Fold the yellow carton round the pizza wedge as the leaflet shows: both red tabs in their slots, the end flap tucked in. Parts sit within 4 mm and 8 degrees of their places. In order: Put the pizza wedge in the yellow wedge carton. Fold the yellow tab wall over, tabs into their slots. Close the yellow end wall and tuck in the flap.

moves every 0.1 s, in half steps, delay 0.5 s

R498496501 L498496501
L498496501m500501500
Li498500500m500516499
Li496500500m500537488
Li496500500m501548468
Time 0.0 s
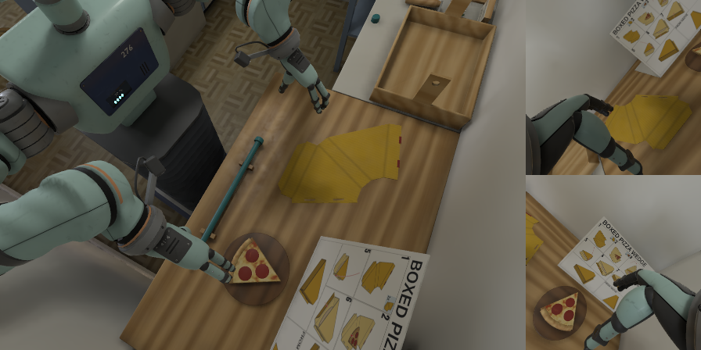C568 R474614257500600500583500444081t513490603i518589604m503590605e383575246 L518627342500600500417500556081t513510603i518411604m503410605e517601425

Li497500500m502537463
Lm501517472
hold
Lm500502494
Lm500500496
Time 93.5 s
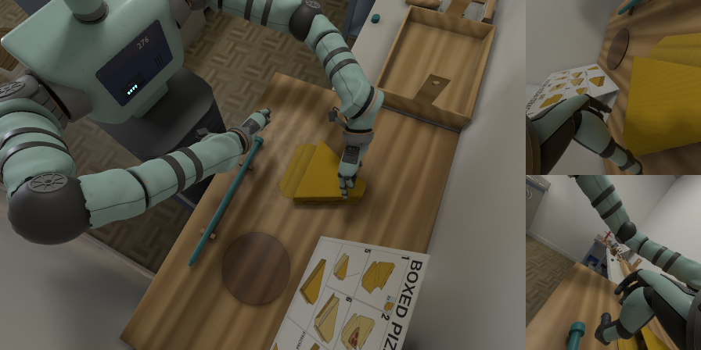C568 R491655347503589546576468557023t514515591i513564591m506536563e432582271 L551664305536592481547500588061t513510603i513411604m506464562e524627402

R542454527588552583500e518538508
R547466515591554586500e518538511
R548482503589556587500e516538510
R546500495586558590500e516536512
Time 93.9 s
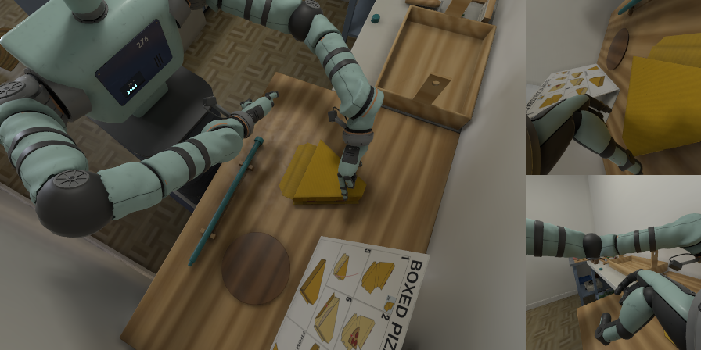C568 R494643362491544589599496512023t514515591i513564591m506536563e437587274 L551664306536592481547500588061t513510603i513411604m506464562e524627402

R538520488583558589500e516536515
R526538488580558589500e513532512
R511554488576558590500
R496564493569556588500
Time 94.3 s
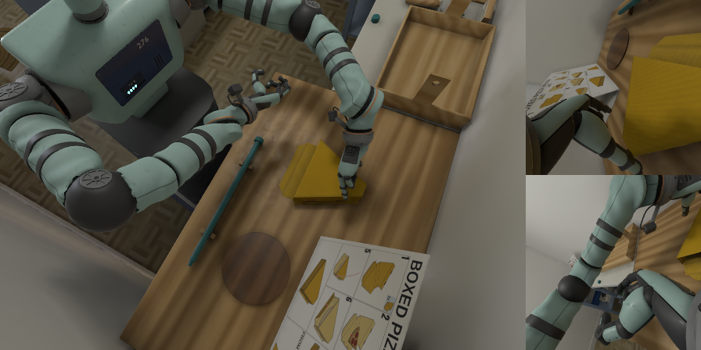C568 R505632368522482596581558493023t514515591i513564591m506536563e441594276 L551664306536592481547500588061t513510603i513411604m506464562e524627402

R480570499563554588500
R463572506556552586500e510528515
R448568513548550583500e509528516
R436560518543546579500e509522516
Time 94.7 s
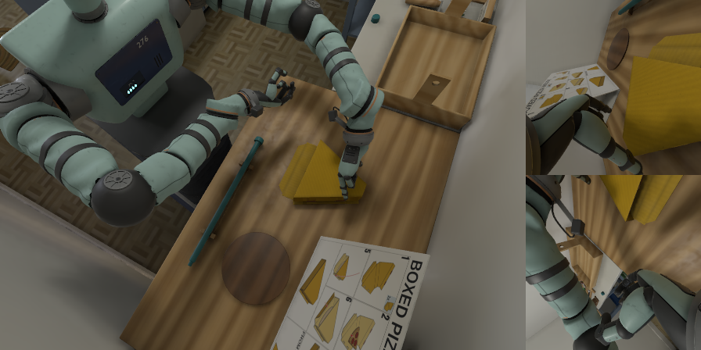C568 R515638364577468555526595519023t514515591i513564591m506536563e444601279 L551664306535592481547500588061t513510603i513411604m506464562e524627402

R430550524536542575500e508518515
R427542526531538572500e506518513
R427530526525532566500e505516512
R429522525519528558500e505516509
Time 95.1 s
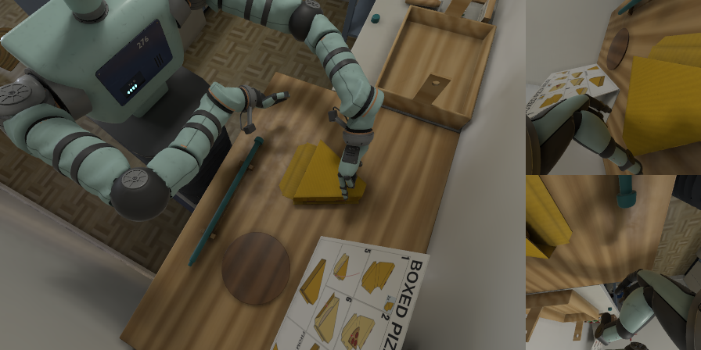C568 R511656363598513511483578560023t514515591i513564591m506536563e446608283 L551664306535592481547500588061t513510603i513411604m506464562e524627402

R435514522515524551500e504512507
R445506522513518542500e502510506
R455500518509514535500e501510504
R465500512505510524500e500508503
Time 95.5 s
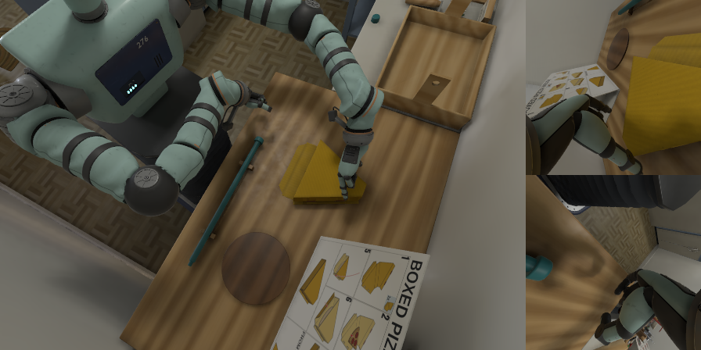C568 R495668367577563493471545584023t514515591i513564591m506536563e448612286 L551664306536592481547500588061t513510603i513411604m506464562e524627402

R477498507503506516500e498506501
R487498503502502509500
hold
hold
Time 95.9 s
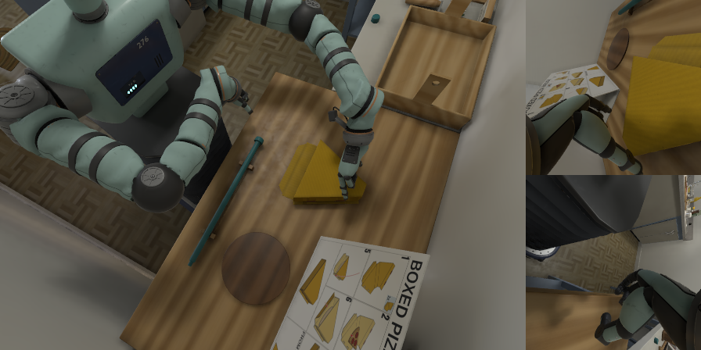C568 R481672372548587490473525593023t514515591i513564591m506536563e449614288 L551664306535592481547500588061t513510603i513411604m506464562e524627402

hold
hold
Rm499496502
Rm499499506
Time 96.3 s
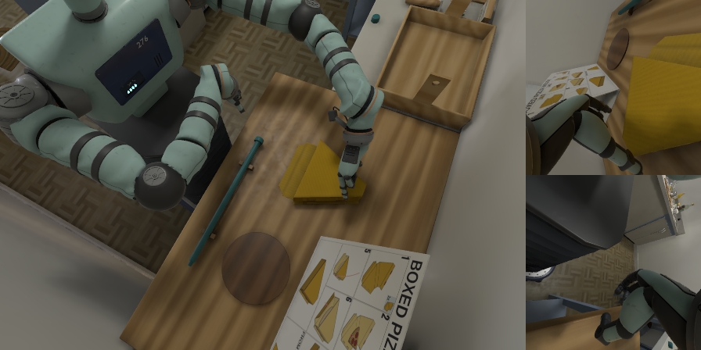C568 R477673374538592490474520594023t514515591i513564591m506536563e449615288 L551664306536592481547500588061t513510603i513411604m506464562e524627402

Rm499504510
Rm500505510
Rm500506510
Rm500507510
Rm499508510
Rm500509509
